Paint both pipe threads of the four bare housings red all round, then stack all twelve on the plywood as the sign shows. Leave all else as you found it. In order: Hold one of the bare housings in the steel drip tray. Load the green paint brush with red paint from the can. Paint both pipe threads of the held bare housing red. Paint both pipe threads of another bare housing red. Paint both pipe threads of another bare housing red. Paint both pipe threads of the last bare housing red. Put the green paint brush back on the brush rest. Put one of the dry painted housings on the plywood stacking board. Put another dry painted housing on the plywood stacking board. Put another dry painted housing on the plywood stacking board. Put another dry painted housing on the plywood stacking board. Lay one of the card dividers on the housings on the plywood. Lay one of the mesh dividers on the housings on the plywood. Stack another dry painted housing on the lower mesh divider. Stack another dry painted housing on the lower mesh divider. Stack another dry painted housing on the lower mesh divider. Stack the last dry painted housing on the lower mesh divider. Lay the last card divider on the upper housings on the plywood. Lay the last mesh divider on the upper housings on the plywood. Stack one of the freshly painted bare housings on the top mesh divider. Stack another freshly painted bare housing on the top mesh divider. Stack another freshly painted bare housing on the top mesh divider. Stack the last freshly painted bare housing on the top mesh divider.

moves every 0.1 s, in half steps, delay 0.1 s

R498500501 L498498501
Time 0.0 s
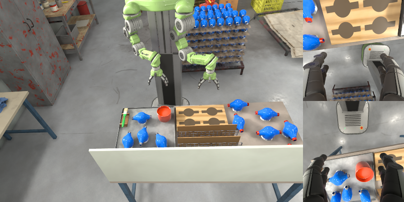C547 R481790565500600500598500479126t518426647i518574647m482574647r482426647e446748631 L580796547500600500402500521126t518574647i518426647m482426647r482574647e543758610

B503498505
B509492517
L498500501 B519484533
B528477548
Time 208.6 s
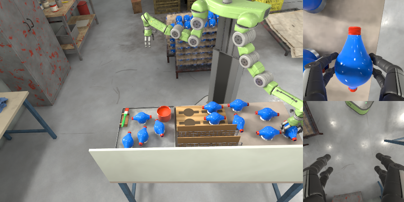C547 R465779702500600500473500404112t519436646i518564647m482564647r482436647e531739669 L710838460500600501600500495072t519545647i518457646m482456646r482545646e669768524

L501500502t500464491i500553480m500554480r500444480
Lm500552480
Lt499465491
hold
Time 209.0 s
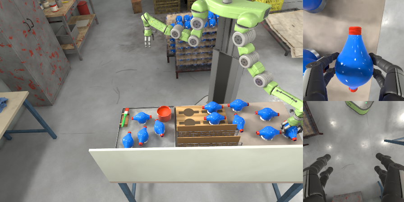C547 R465779702500600500473500404112t519436646i518564647m482564647r482436647e531739669 L710839460500600501600500494069t519543646i518459646m482458646r482544646e669768525

hold
L501482502
L498462501
L490440497497502500500
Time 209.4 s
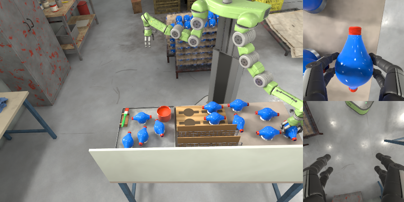C547 R465779702500600500473500404112t519436646i518564647m482564647r482436647e531739669 L710837460500600501600500494069t519543646i518459646m482458646r482544646e669768525

L476428498498506501500
L454424499500512500500
L436426498500518500500
L416436498500522500500
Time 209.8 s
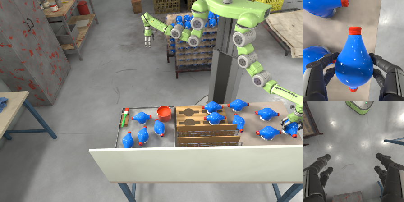C547 R465779702500600500473500404112t519436646i518564647m482564647r482436647e531739669 L701822460500600500599500487069t519543646i518459646m482458646r482544646e664768527

L403444498500524500500
L396452501501526502500
L394458505500528503500
L393464508500526503500
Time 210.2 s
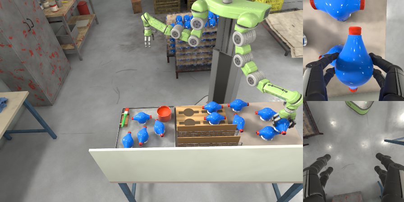C547 R465779702500600500473500404112t519436646i518564647m482564647r482436647e531739669 L680813460501600500595499469069t519543646i518459646m482458646r482544646e654769530

L392470509501526502500
L388474512501526502500
L388476515501526502500
L389478519500526503500
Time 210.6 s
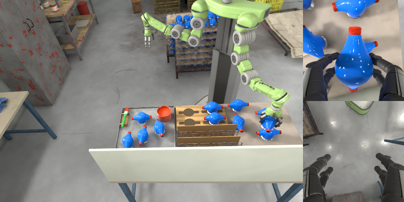C547 R465779702500600500473500404112t519436646i518564647m482564647r482436647e531739669 L660809462501600500589500454069t519543646i518459646m482458646r482544646e645768535

L391482522500526503500
L391484525501526502500
L392486529501526502500
L391490532501526502500
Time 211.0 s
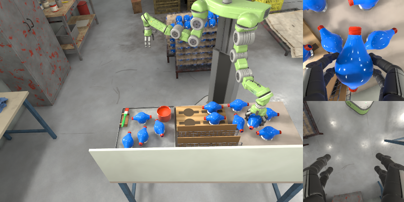C547 R465779702500600500473500404112t519436646i518564647m482564647r482436647e531739669 L635806467500600500577500437069t519543646i518459646m482458646r482544646e637767540

L394492535500526503500
L393492538500526503500
L394494543501526502500
L397494546501526502500
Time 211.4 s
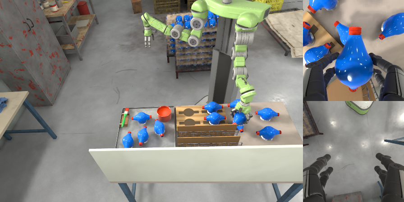C547 R465779702500600500473500404112t519436646i518564647m482564647r482436647e531739669 L612805475500600500564500423069t519543646i518459646m482458646r482544646e631767545

L399498549501526502500
L400500551500526503500
L403502554500526503500
L407502556501526502500
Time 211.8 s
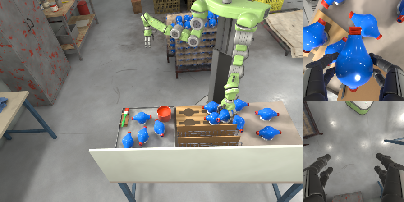C547 R465779702500600500473500404112t519436646i518564647m482564647r482436647e531739669 L594806484500600500551500414069t519543646i518459646m482458646r482544646e626767550

L408504560501526502500
L409506562501526502500
L413506564501526502500
L414510565500526503500
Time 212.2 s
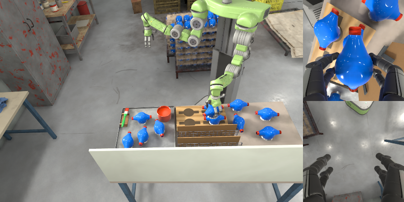C547 R465779702500600500473500404112t519436646i518564647m482564647r482436647e531739669 L572808498500600500531500405069t519543646i518459646m482458646r482544646e621767553

L416512568500526503500
L418516570501526502500
L420518570501526502500
L423524571501526502500
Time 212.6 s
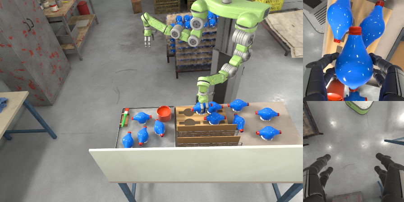C547 R465779702500600500473500404112t519436646i518564647m482564647r482436647e531739669 L554812513500600500513500401069t519543646i518459646m482458646r482544646e615769556

L430528570501526502500
L443530561501524502500
L458530547500518503500
L475530529500510503500
